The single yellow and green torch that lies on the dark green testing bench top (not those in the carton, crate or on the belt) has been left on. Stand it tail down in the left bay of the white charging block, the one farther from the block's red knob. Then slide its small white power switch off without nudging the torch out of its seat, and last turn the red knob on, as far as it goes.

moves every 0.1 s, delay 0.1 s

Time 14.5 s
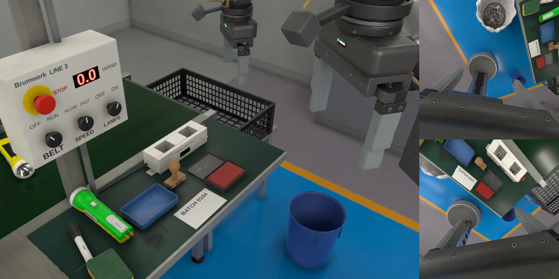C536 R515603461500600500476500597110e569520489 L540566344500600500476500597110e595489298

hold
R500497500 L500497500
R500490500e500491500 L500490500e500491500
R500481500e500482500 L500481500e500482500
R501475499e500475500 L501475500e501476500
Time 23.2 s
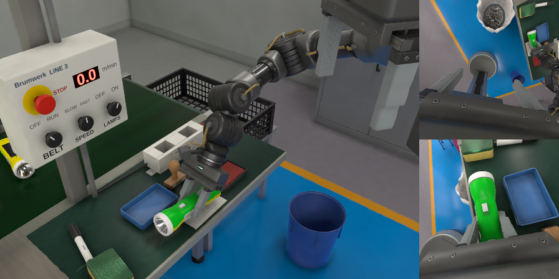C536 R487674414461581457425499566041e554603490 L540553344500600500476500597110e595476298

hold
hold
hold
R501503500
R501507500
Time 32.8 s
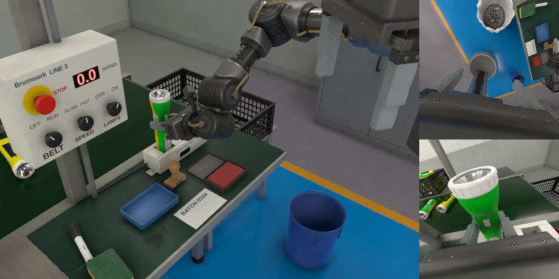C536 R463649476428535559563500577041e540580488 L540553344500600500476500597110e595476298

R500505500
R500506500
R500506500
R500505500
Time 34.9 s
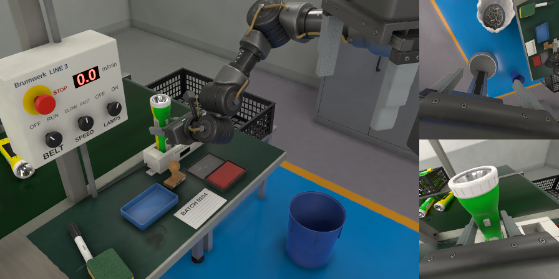C536 R463652476428535559563500577058e538581487 L540553344500600500476500597110e595476298

hold
R502500498499500500500
R506500494496499498500
R510499490493499496500
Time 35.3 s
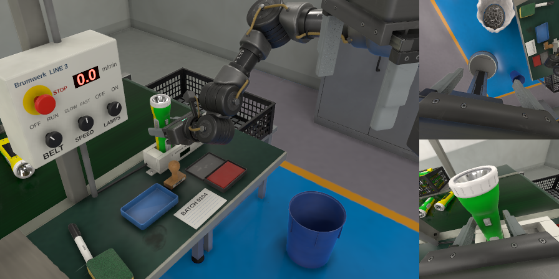C536 R464653476428536559563501577060e538581487 L540553344500600500476500597110e595476298

R512496489492499495500e524517516
R512494487491498495500e526520515
R512493488490498495460e524522511
R511491488489497495460e520521506
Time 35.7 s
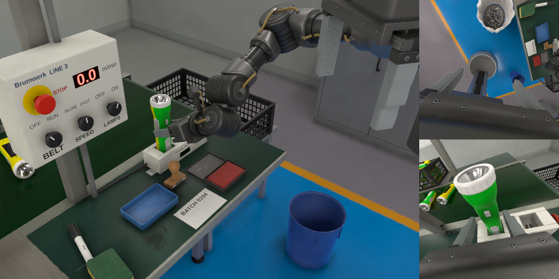C536 R469651471429547553562505578060e547587493 L540553344500600500476500597110e595476298

R511490489487498494460e513520502
R508491493486498493460e509509503
R504492497484498492463
R501493500484497491500
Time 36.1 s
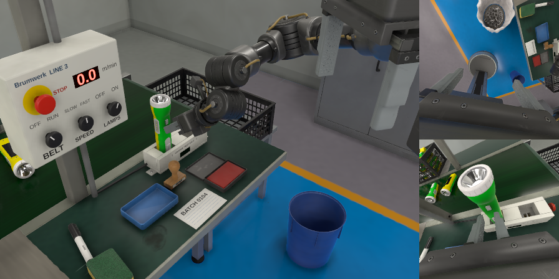C536 R473648468433562540560514579015e553593494 L540553344500600500476500597110e595476298

R500493501483497490500
R500493500483497490500
R500492500483497491500
R500492500484496492500
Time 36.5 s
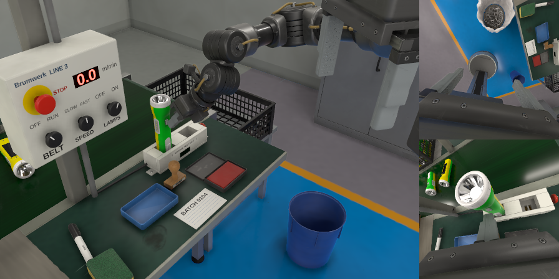C536 R473646468441578522560524577000e556587498 L540553344500600500476500597110e595476298

R500493500484497492500
R500494500487497493500
R501495499490498494500
R501497499494499496500
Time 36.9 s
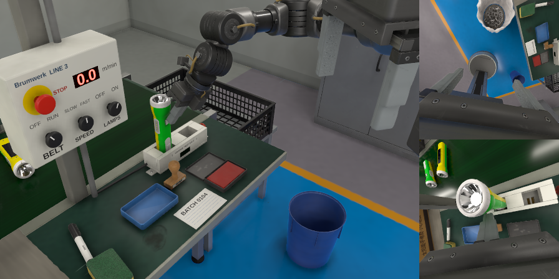C536 R473643468449586503559533574000e558582501 L540553344500600500476500597110e595476298

R500498500
R500499500499500500500
hold
hold
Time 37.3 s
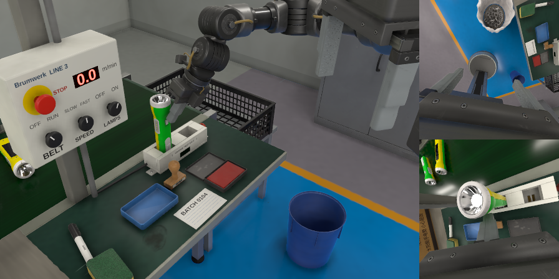C536 R473642468451587500560534573000e558581501 L540553344500600500476500597110e595476298

R497502502
R495504504
R495505504
R496505502
